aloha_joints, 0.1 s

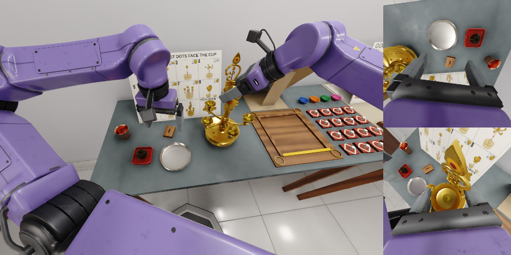R joints 120 35 85 96 106 72 -36, 503 15 237, 15 63 -76, 97 -24 0, 75. L joints 148 57 66 127 90 115 -145, 343 187 181, 0 0 -100, -16 99 0, 94. Torso joints 609. Base. Head 18 52. Camera 122 23 498, 59 19 -79, 31 -95 0
[2.576, 1.003, 1.145, 2.213, 1.571, 2.012, -2.528, 1.00, 2.092, 0.619, 1.482, 1.674, 1.857, 1.250, -0.632, 0.80, 0.609, 0.000, 0.000, 0.000, 0.312, 0.905]

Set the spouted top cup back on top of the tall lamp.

[2.576, 1.003, 1.145, 2.214, 1.571, 2.012, -2.527, 1.00, 2.089, 0.624, 1.480, 1.683, 1.855, 1.243, -0.628, 0.69, 0.609, 0.000, 0.000, 0.000, 0.314, 0.902]
